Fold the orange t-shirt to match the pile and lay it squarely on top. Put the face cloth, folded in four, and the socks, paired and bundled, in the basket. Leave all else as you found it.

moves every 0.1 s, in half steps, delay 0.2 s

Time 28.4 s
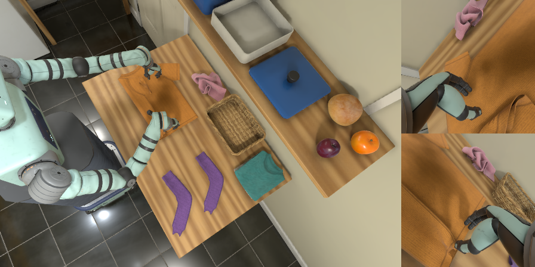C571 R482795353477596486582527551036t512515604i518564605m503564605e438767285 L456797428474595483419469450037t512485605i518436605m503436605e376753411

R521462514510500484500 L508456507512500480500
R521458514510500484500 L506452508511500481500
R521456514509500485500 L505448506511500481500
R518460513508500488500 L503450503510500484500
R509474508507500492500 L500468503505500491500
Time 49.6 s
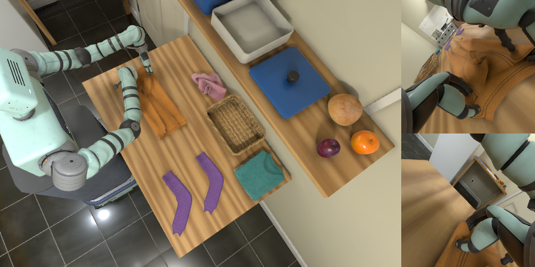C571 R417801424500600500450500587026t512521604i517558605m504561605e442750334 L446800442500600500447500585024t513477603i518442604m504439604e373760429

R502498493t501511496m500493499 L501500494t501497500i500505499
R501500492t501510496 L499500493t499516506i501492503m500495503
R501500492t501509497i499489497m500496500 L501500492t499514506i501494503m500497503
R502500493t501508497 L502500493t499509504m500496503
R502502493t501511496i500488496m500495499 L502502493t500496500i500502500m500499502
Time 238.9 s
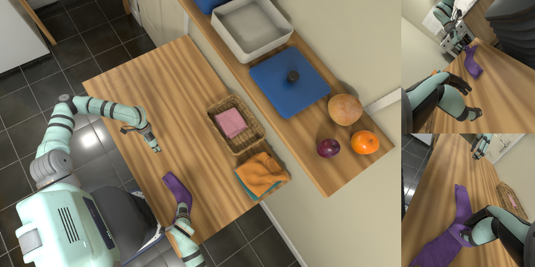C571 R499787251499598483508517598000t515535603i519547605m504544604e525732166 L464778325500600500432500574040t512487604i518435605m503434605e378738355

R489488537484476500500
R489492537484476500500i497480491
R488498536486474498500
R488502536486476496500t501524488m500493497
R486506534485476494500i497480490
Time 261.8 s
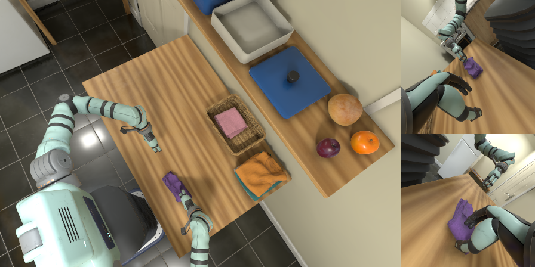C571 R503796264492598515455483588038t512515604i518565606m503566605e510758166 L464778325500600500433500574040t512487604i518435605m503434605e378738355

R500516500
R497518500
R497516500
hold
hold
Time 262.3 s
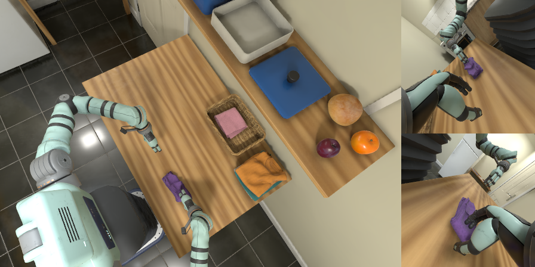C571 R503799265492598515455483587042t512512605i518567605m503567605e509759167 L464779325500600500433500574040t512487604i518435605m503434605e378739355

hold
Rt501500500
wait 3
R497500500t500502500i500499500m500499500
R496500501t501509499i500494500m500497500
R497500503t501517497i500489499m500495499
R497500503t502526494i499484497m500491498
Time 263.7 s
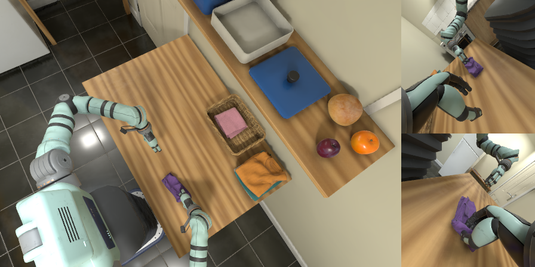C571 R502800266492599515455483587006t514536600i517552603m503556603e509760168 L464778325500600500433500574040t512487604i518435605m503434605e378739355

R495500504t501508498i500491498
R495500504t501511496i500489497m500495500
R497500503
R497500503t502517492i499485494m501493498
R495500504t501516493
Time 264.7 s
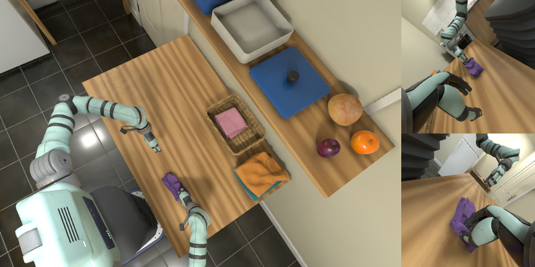C571 R501800268492598515455483587001t515536601i519550604m504550604e509761170 L464778325500600500433500574040t512487604i518435605m503434605e378739355

R498502501
hold
Ri498482492m500492497
hold
R499500498t501521490
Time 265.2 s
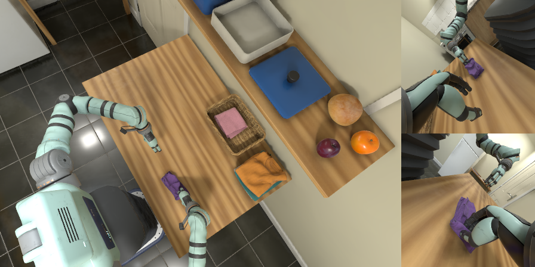C571 R500800269492598515455483587001t515536602i519550605m504549604e509761171 L464778325500600500433500574040t512487604i518435605m503434605e378739355

Ri493486494m500492497
Rt502522489
Ri493487494m500491496
Ri495485493
Rt504521489
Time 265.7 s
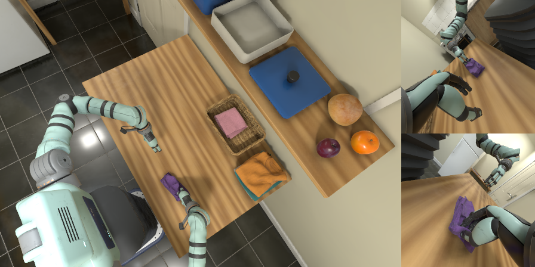C571 R500800269492598515455483587000t513536602i522546604m504549604e509761171 L464778325500600500433500574040t512487604i518435605m503434605e378739355

Ri499483492
hold
Ri500483492m501490496
hold
R499496498
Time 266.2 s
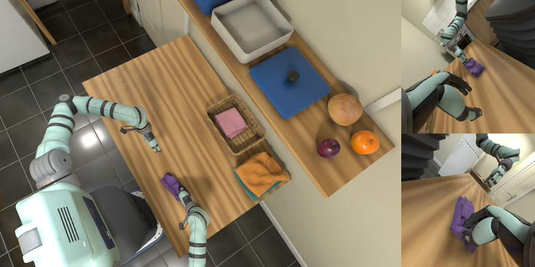C571 R500800269492598515455483587000t512537602i521545604m503549604e509761171 L464778325500600500433500574040t512487604i518435605m503434605e378739355

R498488501493500495500t506521489
R497482505485498491500
R495478507484496490500
R493476508485496491500
R493478508482496491500
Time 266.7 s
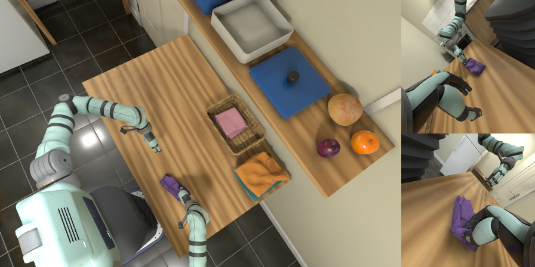C571 R500798269495599510454489588000t509537602i516546604m503549605e512759173 L464778325500600500432500574040t512487604i518435605m503434605e378739355

R493482508481494489500
R492482509481494489500
R490480510482494491500
R492480512483492488500
R492482512483492488500
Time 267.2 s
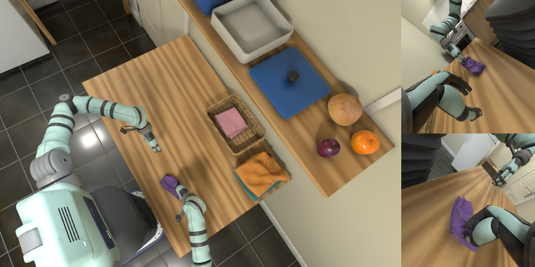C571 R498793272505600492449510585000t509537602i516546604m503549605e519750186 L464778325500600500433500574040t512487604i518435605m503434605e378738355

R494488505489496493500
R497494500
hold
hold
hold
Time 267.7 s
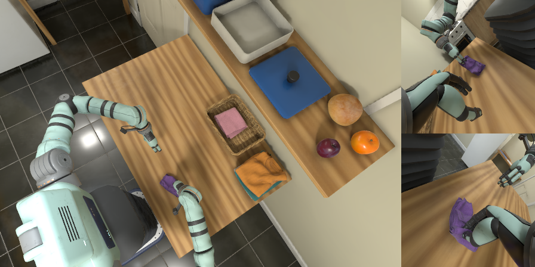C571 R497790274512598482447522582000t509537602i516546604m503549605e521746192 L464779325500600500433500574040t512487604i518435605m503434605e378738355

R493490503491494495500
R486482508480488488500
R486482511477486485500
R483486511476486483500
R482490509478486482500
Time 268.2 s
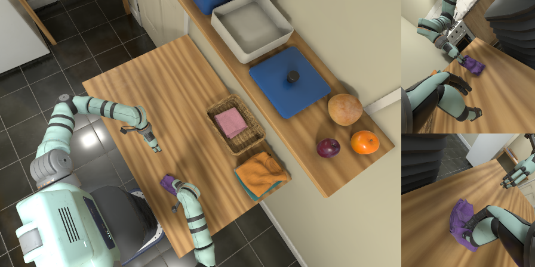C571 R496789274517596476444529577000t509537602i516546604m503549605e522743198 L464778325500600500432500574040t512487604i518435605m503434605e378738355

R482496509481486482500
R480498511481486482500
R479498512482484481500
R477498513482484481500
R477498513483486483500
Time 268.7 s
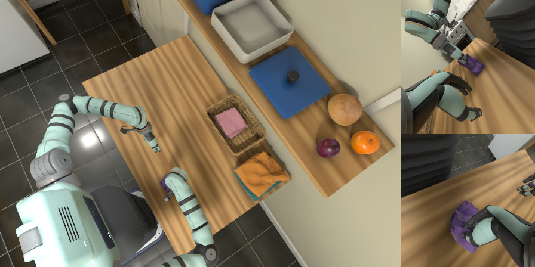C571 R492787277537584461442554561000t509537602i516546604m503549605e521734216 L464779325500600500433500574040t512487604i518435605m503434605e378738355

R485498507490492490500e481496533
R494498499497498497500
hold
R502496496
hold
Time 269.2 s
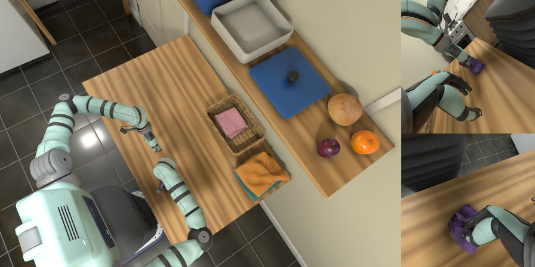C571 R488787280550574456443567548000t509537602i516546604m503548605e516731227 L463779325500600500433500574040t512487604i518435605m503434605e378738355

hold
R490500503496494495500
R483502508494488492500
R482504509494488489500
R481504508494488489500
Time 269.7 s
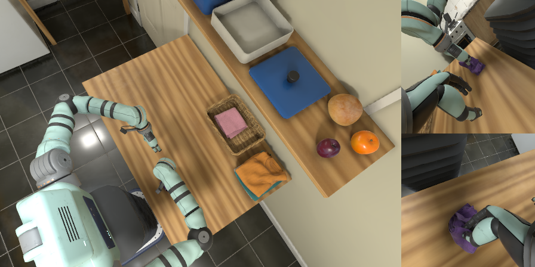C571 R488787281552573456443568547000t509537602i516546604m503548605e516730228 L464779325500600500432500574040t512487604i518435605m503434605e378738355

R481504508495488491500
R481506508497490493500
R483508508495490494500
R485506507496490495500
R485508507498492494500
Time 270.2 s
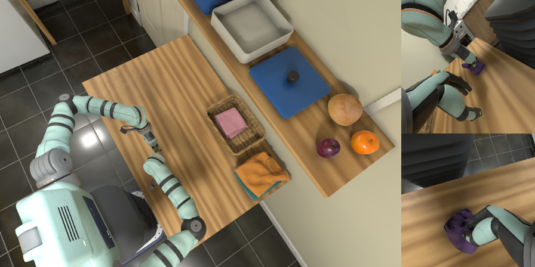C571 R483789284563566459445575536000t509537602i516546604m503548605e510730236 L464779325500600500433500574040t512487604i518435605m503434605e378738355

R485510507498492494500
R485508507499492496500
R487508506499492496500
R491504502
R496500498500498500500
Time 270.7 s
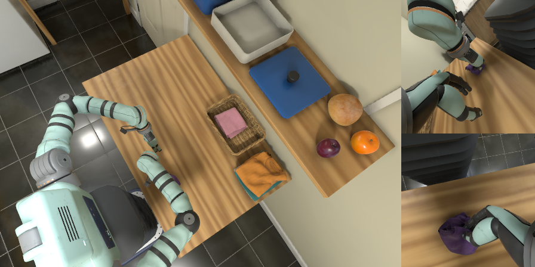C571 R480792287569561462446579530000t509537602i516546604m503548605e504731241 L464779325500600500433500574040t512487604i518435605m503434605e378738355

hold
hold
hold
hold
R500502500503502507500t506518491i501486494m501491496
R498506501507506515500t506517493i501487495m501492497
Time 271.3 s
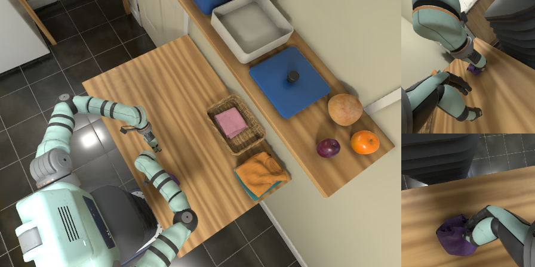C571 R478793287571560463446580528000t509537602i516546604m503548605e503732242 L464779325500600500433500574040t512487604i518435605m503434605e378738355

R498504501509506518500t505511496i501491497m501494498
R497500500512504518500t503500500i500499499m500499499
R497498500513504520500t502490502i500507501m500505500
R496498501512504521500t502492502i500504501m500502500
R498498501511504520500t502488502i500509501m500507500
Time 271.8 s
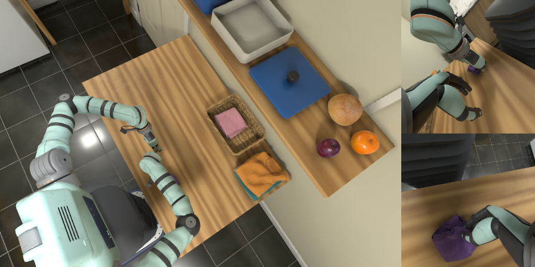C571 R478795288561571465438570535000t510536603i518546605m503548606e506735237 L464779325500600500433500574040t512487604i518435605m503434605e378738355

R499498498513504520500t501495501i500503500m500502500
R499498498513504520500t500494500i500505500m500505500e511530466
R499498498513504520500t500499500i500501500m500501500
R499498498515504522500t500496500i500504500m500504500
R499496498515502522500t500499500i500501500m500501500
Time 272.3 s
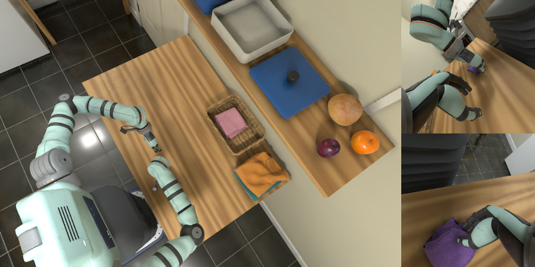C571 R476795289542587473427550546019t513523605i518555606m503555605e510743227 L464779325500600500432500574040t512487604i518435605m503434605e378739355

R499496498512502521500t500496500i500504500m500504500
R500498497512504521500t500499500i500501500m500501500
R500498497513504520500t500497500i500503500m500503500
R502498496515504519500t500499500i500501500m500501500
R502498496516502520500t500497500i500502500m500502500
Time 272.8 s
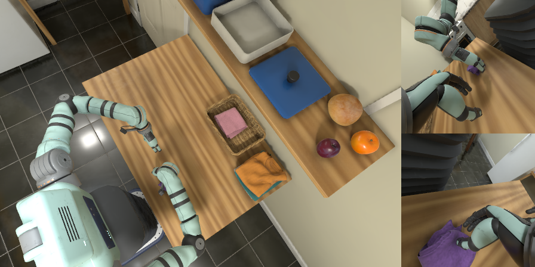C571 R476795290525595483421530553025t513520605i518558606m503558605e511749219 L464778325500600500433500574040t512487604i518435605m503434605e378739355

R502498496515502522500t500499500
R500498497515504522500t500498500i500502500m500502500
R500498497513504520500
Rt500498500
R500500497503500503500
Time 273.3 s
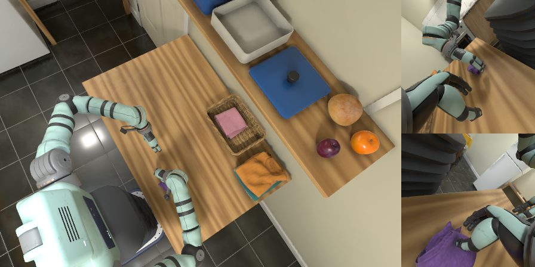C571 R476795290505600496419506558030t512518605i518561606m503561605e511756210 L464778325500600500433500574040t512487604i518435605m503434605e378739355

R500498497
Rt501499500
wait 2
R497498497
hold
Rt501500500
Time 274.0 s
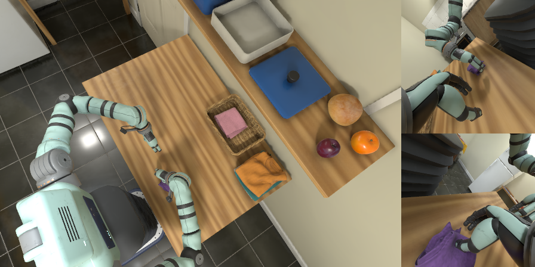C571 R476796290500600500419500558032t513517605i518562606m503562605e510757207 L464779325500600500433500574040t512487604i518435605m503434605e378739355

hold
Rt500500499
Rt500500499
hold
Rt500499500i500501500m500501500
R499482496500502500500
R499458496500504500500t500498501i500502500m500501500
R500450497503506500500t500495501i500504500m500504500
R503456495501506502500t500499501i500501500m500501500e510488497
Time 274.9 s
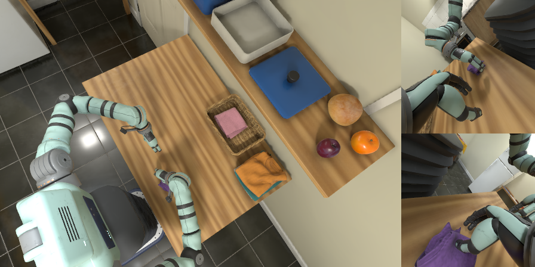C571 R475793290500600499419500559033t513516604i518562606m503562605e512755208 L464779325500600500433500574040t512487604i518435605m503434605e378739355

R508464491500506500500t500495500i500505500m500506500
R514472486500506500500t500500499i499500500m500501500
R521476481500506500500t500495500i500505500m500505500
R524478478500508500500t500490500i500510500m500509500
R518484481
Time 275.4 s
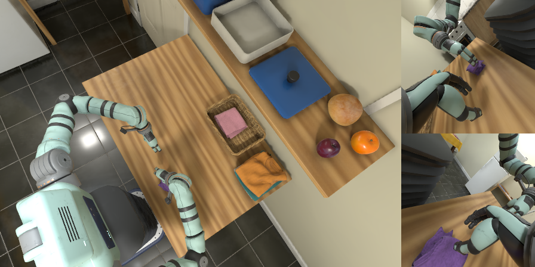C571 R477784288500600500423500564042t513512605i518567606m503567606e515753206 L464779325500600500433500574040t512487604i518435605m503434605e378738355

hold
hold
hold
R502498499500516500500t500499500i500501500m500502500
R503498497500530500500t500498500i500503500m500503500
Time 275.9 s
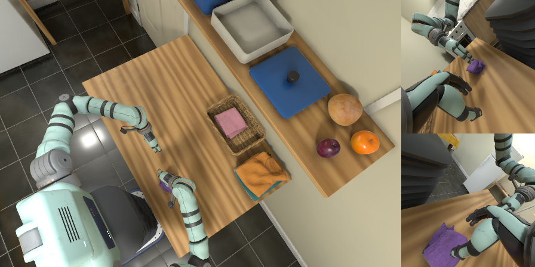C571 R481781285500600500425500566061t513502605i518576606m503576606e517751202 L464778325500600500433500574040t512487604i518435605m503434605e378739355

R503496495500534500500t500498500
R503496495500534500500t500497500i500503500m501503500
R502498496500536500500
R502500496500536500500t500498500i500502500m500502500e490516485
R502500496502534499500
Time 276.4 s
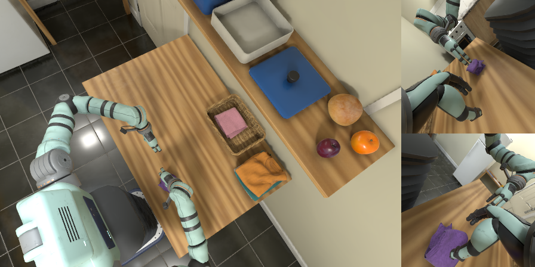C571 R482781285500600500444500583067t512500605i518579606m503579606e517752199 L464778325500600500433500574040t512487604i518435605m503434605e378738355

R502500496502534499500t500498500i500502500m500502500
R502498496500534500500
R502498496500534500500t500498500i500502500m500503500
R502500496500536500500
R502500496500536500500t500498500i500502500m500503500
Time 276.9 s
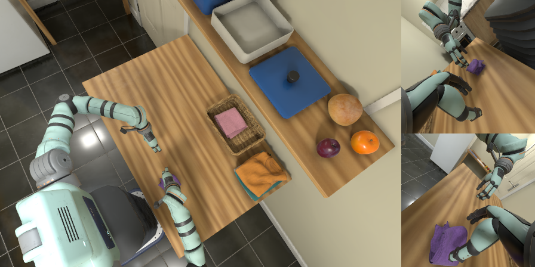C571 R483781284500600500478500597073t512496604i518583606m504582606e515756196 L464779325500600500433500574040t512487604i518435605m503434605e378738355

R502500496500534500500
R502502496502534499500t500498500i500501500m500502500
R502504496502534499500
R502504496500534500500t500498500i500502500m500502500
R502508496500534500500
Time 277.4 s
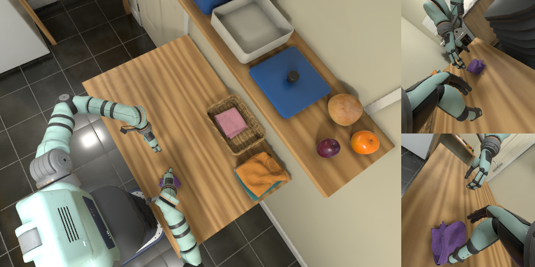C571 R484782284500600500508500600079t512494604i518585606m503585606e512759196 L464779325500600500433500574040t512487604i518435605m503434605e378738355

R499510496500536500500t501498499i500502499m500502499
R499512496499536498500
R500512497499534498500t500498500i500504499m500503500
R502510496500534500500m500502500
R502510496502534499500t500499500
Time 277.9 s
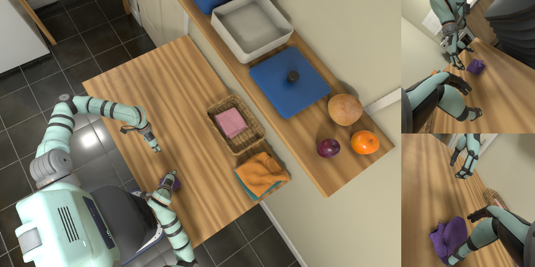C571 R484785283500600500541500591080t513491603i518585606m503587605e506765198 L464779325500600500433500574040t512487604i518435605m503434605e378738355

R500520497502528499500
R499530498500518500500
R499520498499510498500
hold
hold
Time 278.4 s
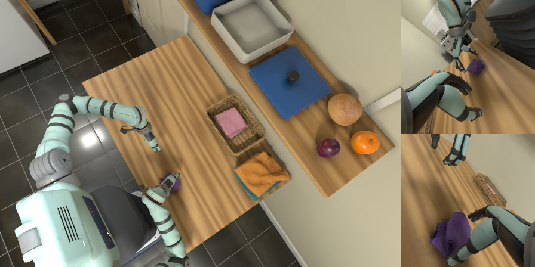C571 R484792283500600500565500576080t513490603i518588605m503589605e497771200 L464779325500600500433500574040t512487604i518435605m503434605e378738355

R497512497
R496526498
R496530498501498502500
R496526498
R496514498
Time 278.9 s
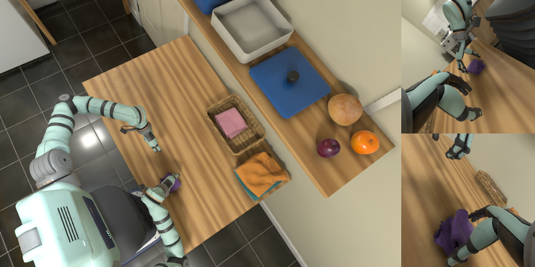C571 R484796284500600500565500576080t513490603i518588605m503589605e497772198 L464779325500600500433500574040t512487604i518435605m503434605e378738355

R499504498
hold
hold
hold
R499500496
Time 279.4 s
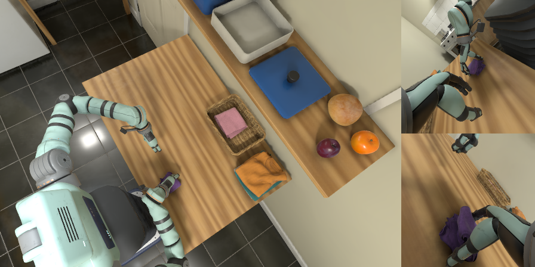C571 R484799284500600500565500576080t513490603i518588605m503589605e497772198 L464779325500600500433500574040t512487604i518435605m503434605e378738355

R499504496
R499506498
R499504498
hold
R500500497
hold
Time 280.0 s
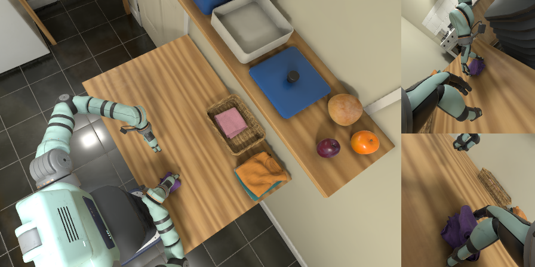C571 R484801284500600500565500576080t513490603i518588605m503589605e497772197 L464779325500600500433500574040t512487604i518435605m503434605e378738355

hold
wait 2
Rt500501500i500499500m500499500
Rt500508502i499494502m500496501
Rt500518504i499489503m500493501
Rt500523503i499486502m500489501
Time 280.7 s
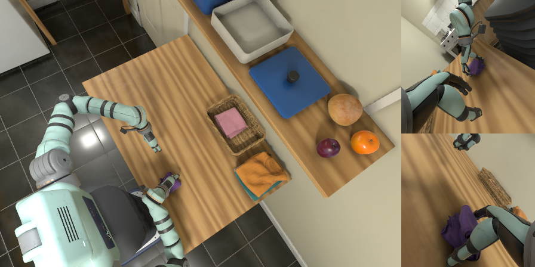C571 R484801284500600500565500576080t513491604i518586605m504589605e497772197 L464779325500600500433500574040t512487604i518435605m503434605e378738355

Rt501527501i500483501m500487500
Rt501524499i500485500m500490500
Rt501521497i500488498m500492499
R502500499t501516496i500491498m500494499
Rt502529487i500474491m500473496
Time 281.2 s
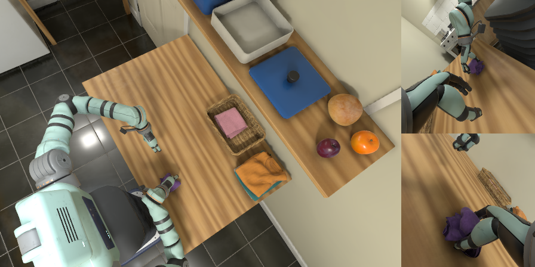C571 R483801283500600500565500576040t513517607i517566608m504575605e497772197 L463778325500600500433500574040t512487604i518435605m503434605e378738355

Rt501516493i500482495m500478498
R497496497t500506497i500490497m500486499
Rt500493501i500502500m500504501
Rt499480502i500515501m500515501
Rt499476502i500519501m500515501
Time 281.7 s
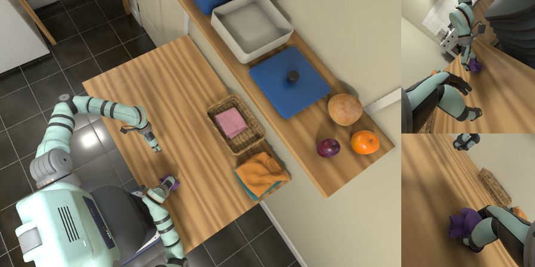C571 R484801284500600500565500576009t513531602i518552604m504554604e497772197 L464779325500600500433500574040t512487604i518435605m503434605e378738355

Rt499478501i500517500m500512500
Rt500489500i500508500m500506500
Rt500497500i500502500
hold
R500498497t500504500i500499500
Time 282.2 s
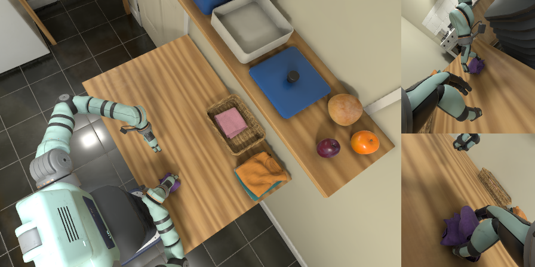C571 R484801284500600500565500576053t512506604i518572605m503572605e497772197 L464778325500600500433500574040t512487604i518435605m503434605e378738355

Rt501513500i500493500m500496500
R499500498t502523497i500486499m500493499
Rt502529493i499481497m500489498
Rt501519495i500487498m500490499
Rt500506499i500494499m500493500
Rt499497502i500499500
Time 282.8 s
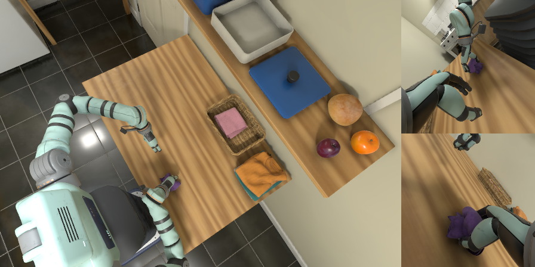C571 R484801284500600500565500576013t514533600i517556603m503561604e497772197 L464779325500600500433500574040t512487604i518435605m503434605e378738355

R500498497t499496502m500497500
R500500497t499496502i500500501
Rt500496501i500501501m500499500
Rt500497501m500499501
Rt500497501
